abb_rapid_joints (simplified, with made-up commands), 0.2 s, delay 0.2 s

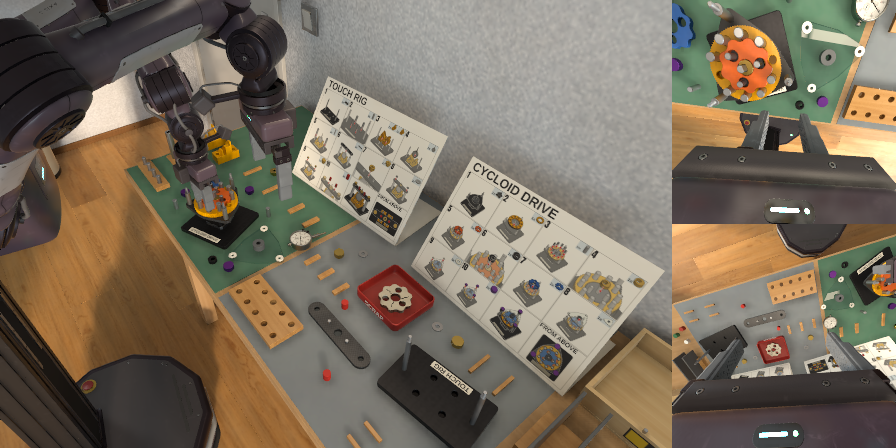R joints -31 146 46 95 -83 45 135, 485 -243 399, 0 0 -100, 0 100 0, 110. L joints 112 17 -118 112 -63 12 16, 403 42 155, 0 0 -100, 24 -97 0, 39. Torso joints 782. Base. Camera 297 -854 869, 33 65 -68, 89 -45 0
T_ROB_R: MoveAbsJ [-31.4,146.3,46.2,95.1,-83.2,44.8,135.4], v10, fine, tool0;
T_ROB_R: g_MoveTo 110.0;
T_ROB_L: MoveAbsJ [112.1,17.5,-118.1,111.8,-62.9,11.5,15.7], v10, fine, tool0;
T_ROB_L: g_MoveTo 39.2;
Set_torso [781.7];
Set_base [0.0,0.0,0.0];

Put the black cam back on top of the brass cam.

T_ROB_R: MoveAbsJ [-31.4,146.4,46.2,95.0,-83.2,44.9,135.3], v10, fine, tool0;
T_ROB_L: MoveAbsJ [103.4,6.1,-121.7,105.9,-57.6,4.6,11.8], v300, fine, tool0;
T_ROB_L: g_MoveTo 38.7;
Set_base [-0.2,0.0,0.0];
